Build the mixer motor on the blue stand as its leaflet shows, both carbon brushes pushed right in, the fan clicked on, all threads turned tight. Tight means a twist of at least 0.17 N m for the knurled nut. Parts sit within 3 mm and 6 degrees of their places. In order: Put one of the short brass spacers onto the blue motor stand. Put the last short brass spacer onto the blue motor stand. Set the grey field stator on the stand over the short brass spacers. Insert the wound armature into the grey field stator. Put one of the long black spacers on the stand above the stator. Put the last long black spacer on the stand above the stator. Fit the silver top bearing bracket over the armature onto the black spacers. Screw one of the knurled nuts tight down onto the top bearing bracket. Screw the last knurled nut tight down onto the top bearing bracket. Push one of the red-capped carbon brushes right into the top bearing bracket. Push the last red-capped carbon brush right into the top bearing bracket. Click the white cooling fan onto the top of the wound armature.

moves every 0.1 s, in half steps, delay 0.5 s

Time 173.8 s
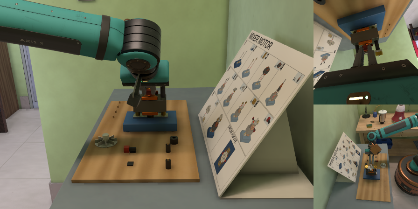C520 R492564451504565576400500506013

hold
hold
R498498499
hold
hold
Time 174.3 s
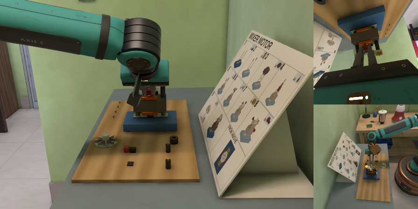C520 R492564451504565576400500506013

hold
hold
R497498501500500500510
hold
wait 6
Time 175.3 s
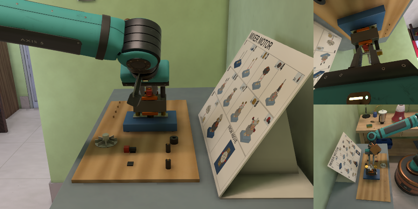C520 R492564451504565576400500506023

R497496501501500498500
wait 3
R495492489
R492488480500504500500
R487486469500516500500
R485490465497530501500
R482496463494542501500
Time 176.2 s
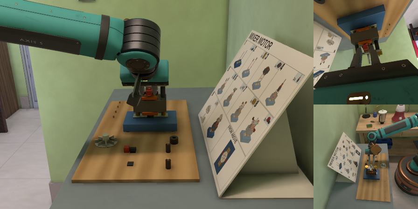C520 R492564451504565576400500506023

R479504464493548503509
R476508464493550503500
R475512466494552501500
R474516467493552500500
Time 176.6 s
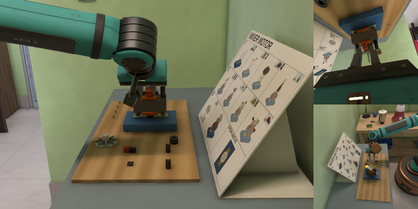C520 R491562448507565576400500510023

R474518467492550502500
R471518468493550503500
R471518468495550504500
R470520470495550504500
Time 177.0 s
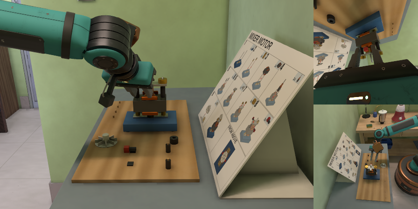C520 R488563442525567569407499535032

R469520471495550504500
R470522472495550504500
R469522471495550504500
R470524470497552505500
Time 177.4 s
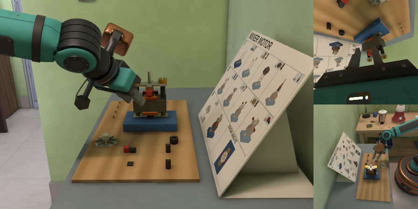C520 R483567437545571555423499564032

R470524470497552505500
R472526471497552505500
R472526471497550505500
R473528469498550506500
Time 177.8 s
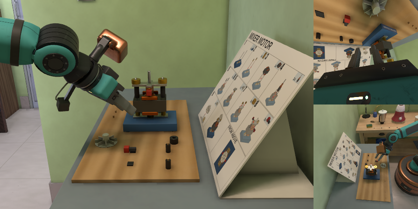C520 R479570433555573541441499581032

R476530471498550506500
R482532473500548507500
R489534478498544506500
R504538483499530504500
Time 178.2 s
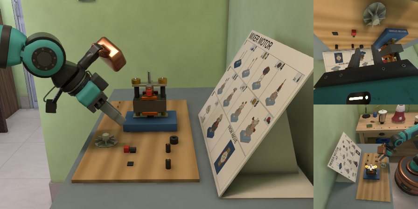C520 R474576427562576520470500595032

R517542490499518502500
R523538494
R519530496
R511516498
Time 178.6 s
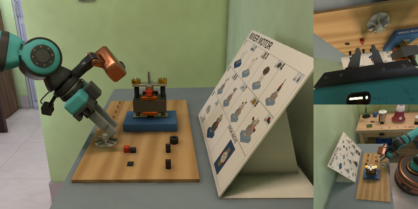C520 R471580423563578505493499600032

hold
hold
hold
R504502501
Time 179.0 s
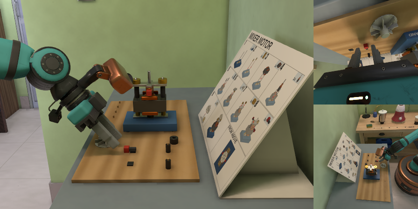C520 R474587422562579498504500600032

R510508500
R514510500499500502500
R512510501
hold
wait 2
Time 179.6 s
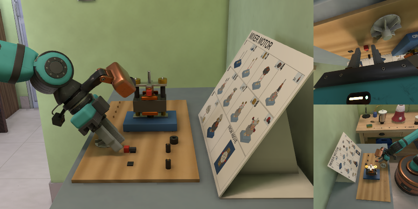C520 R475589422562579498504500600032

R498496499500500500468
hold
hold
hold
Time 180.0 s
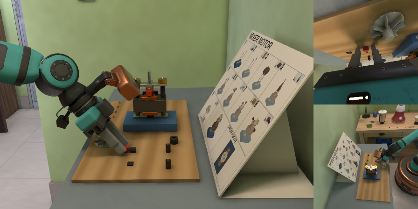C520 R477591422561579497504500600032

R498496499
R498486499
R498472499
R497448501501508498500
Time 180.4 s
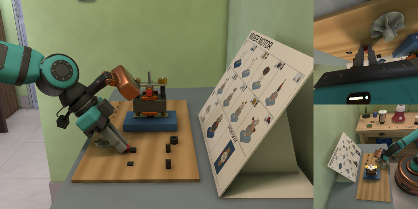C520 R477591422561579497504500600013

R498428503501520498500
R495410511500534500500
R492400519500542500500
R489400534500546500500
R484406547500548500500
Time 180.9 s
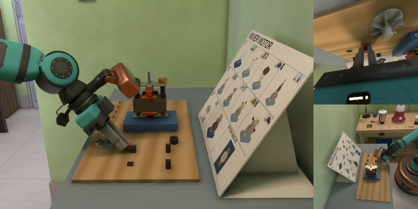C520 R477587422561579497505500600013

R481422567500550500500
R476436581497550501500
R479450590497550501500
R485458596497548501500
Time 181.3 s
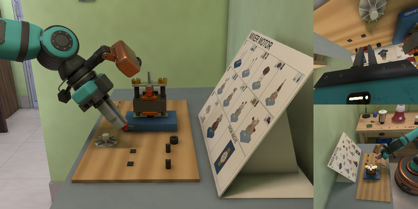C520 R476574424560579487522500598013

R498462598500548500500
R510464599500548500500
R522466595500550500500
R534468591499550502500
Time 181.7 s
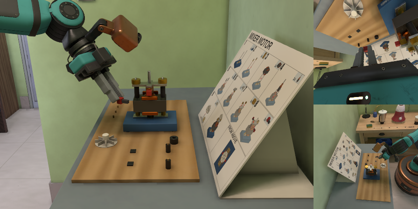C520 R473561436553579469551500586013

R545470587499550502500
R554472583499548502500
R559474580500548500500
R563478577500548500500
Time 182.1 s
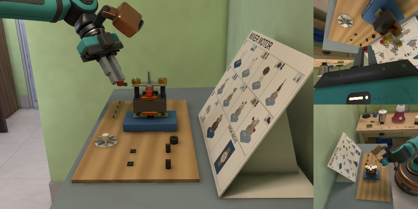C520 R473555451544579457570500571013

R562486572500546500500
R557496566500542500500
R545514551500538500500
R531530536500534500500
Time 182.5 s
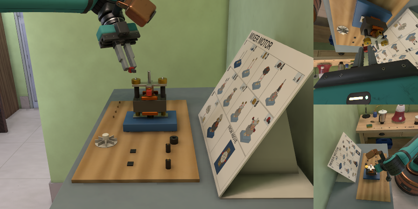C520 R481551465530579446587500549013

R516552516499532502500
R503564499499532502500
R496564485499530502500
R493554478500526500500
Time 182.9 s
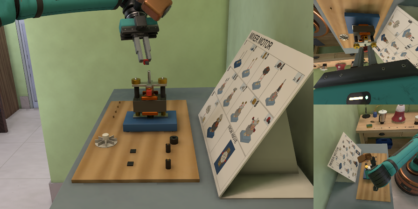C520 R491549478516579441597500525013

R494538477500518500500
R496526481
R497512486
hold
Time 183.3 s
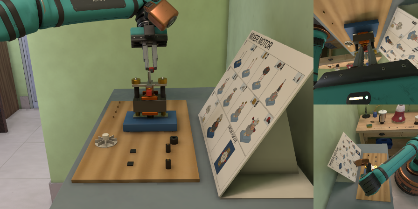C520 R494557481504579438600500507013

hold
hold
hold
R499496494501502498500
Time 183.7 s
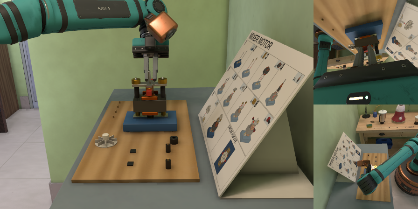C520 R493564477497579438600501496013

R501496491
R501494488501504498500
R501494488
R499496487
R499496484
R497496483
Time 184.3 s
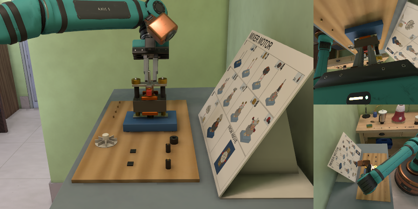C520 R493565477497579438600500496013

R497496483
R497498483
R497498483
R497498483
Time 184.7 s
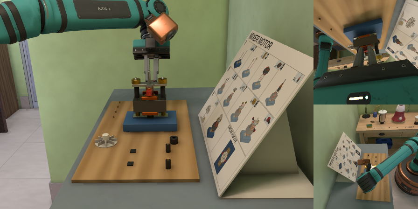C520 R493564475497579439600500495013

R499496484
R499496484
R497496486
R496498488
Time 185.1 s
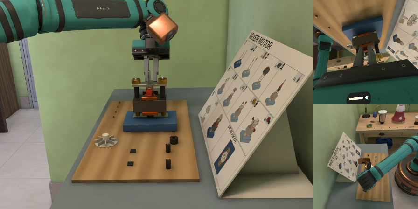C520 R493564472497579439600500495013

hold
R498496496500500500500
hold
hold
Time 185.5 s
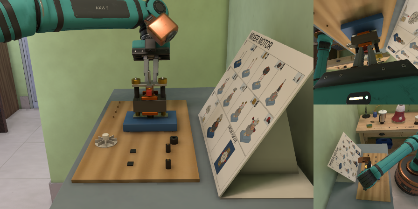C520 R493564471497579439600500495013

hold
hold
hold
hold
R497498493498502499500
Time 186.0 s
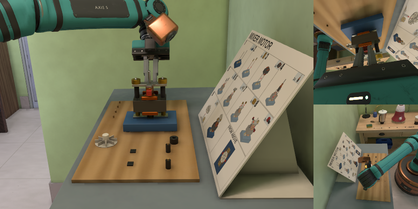C520 R493564471497579439600500495013

R498498492
R498498489
R497496486
R499496484497500501500
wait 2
R498498489
hold
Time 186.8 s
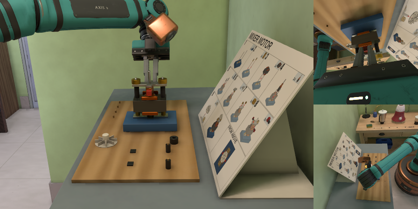C520 R493564471497579439600500495013

hold
R497498491498502499510
R498498492
hold
R498498492497500501500
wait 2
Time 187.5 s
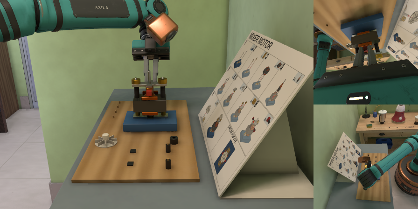C520 R493564471497579439600500495013

hold
hold
hold
hold
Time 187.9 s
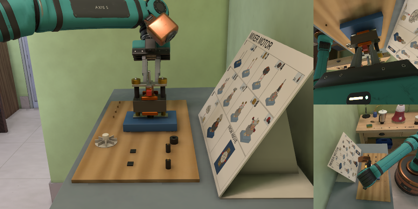C520 R493564469497579439600500494023

R497484498
R497470498498498499500
R496450495498488499500
R496434492496476499500
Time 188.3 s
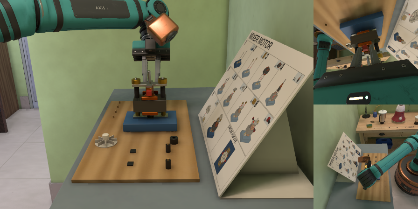C520 R493564470496579438600500494023

R489420485493464500500
R480418476491458499500
R465432466491458499500
R452452457492458497500
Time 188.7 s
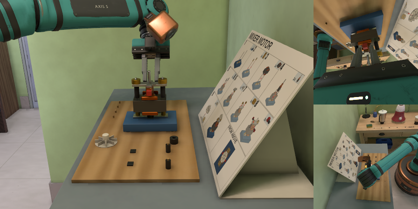C520 R493561470498578438600500496023

R441482452492456497500
R436508449492454497500
R435528446491454496500
R436540449492452494500
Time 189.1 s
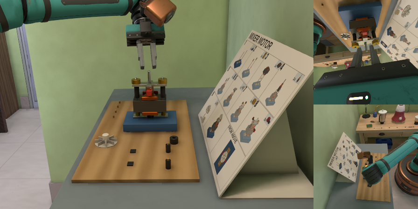C520 R491549467511576436599500517023

R439548451493452495500
R441554455495452494514
R443558456495454494500
R445560457495452494500
